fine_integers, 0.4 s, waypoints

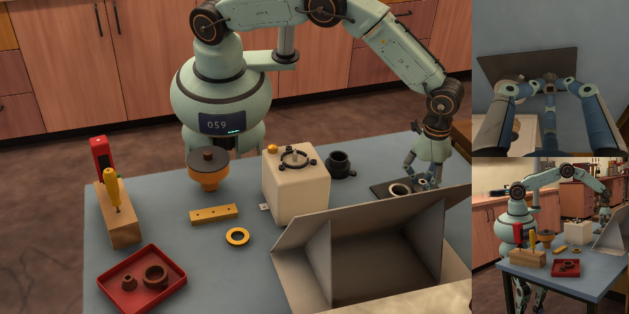R 364 518 37, 0 0 -100, 34 94 0, 19, tips 0 -18 146, 15 8 147, -15 8 147. Base. Camera 1325 11 886, -79 2 -61, 4 100 -3
36445,51758,3670,5348,30939,-28,1858,0,-1774,14600,1462,822,14657,-1514,848,14668,0,0,0

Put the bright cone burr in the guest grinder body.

36458,51766,4167,5348,30935,-22,260,0,55,13676,-908,-459,13090,861,-536,13100,-19,-9,0
